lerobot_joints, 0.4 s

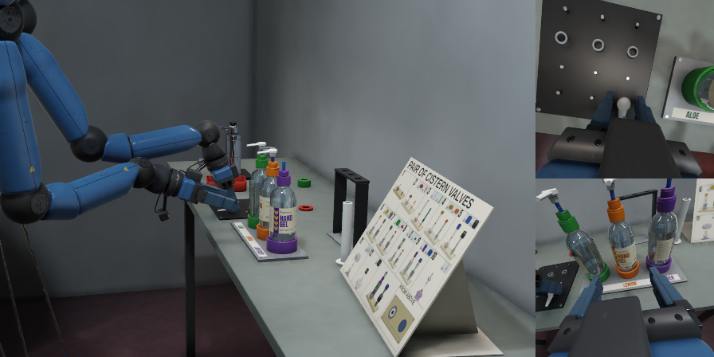R joints -39 2 96 -54 -47 59, 573 17 934, 94 0 -34, 0 -100 1, 85. L joints 5 22 77 2 -79 -5, 644 257 850, 34 0 -94, 0 -100 0, 40. Torso joints 705. Base. Camera 237 -1655 1383, 25 94 -23, 97 -25 2
{"right_j1.pos": -39.4, "right_j2.pos": 1.6, "right_j3.pos": 95.6, "right_j4.pos": -54.2, "right_j5.pos": -47.5, "right_j6.pos": 58.6, "right_grip.pos": 90, "left_j1.pos": 4.9, "left_j2.pos": 22.2, "left_j3.pos": 76.9, "left_j4.pos": 1.9, "left_j5.pos": -79.4, "left_j6.pos": -5.1, "left_grip.pos": 43, "t1.pos": 705.3, "forward.pos": 0.0, "left.pos": 0.0, "turn_left.pos": 0.0}

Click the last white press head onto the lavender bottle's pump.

{"right_j1.pos": -39.4, "right_j2.pos": 1.6, "right_j3.pos": 95.6, "right_j4.pos": -54.2, "right_j5.pos": -47.5, "right_j6.pos": 58.6, "right_grip.pos": 90, "left_j1.pos": 4.9, "left_j2.pos": 22.2, "left_j3.pos": 76.7, "left_j4.pos": 1.9, "left_j5.pos": -79.3, "left_j6.pos": -5.1, "left_grip.pos": 14, "t1.pos": 705.3, "forward.pos": -0.2, "left.pos": 0.0, "turn_left.pos": 0.0}
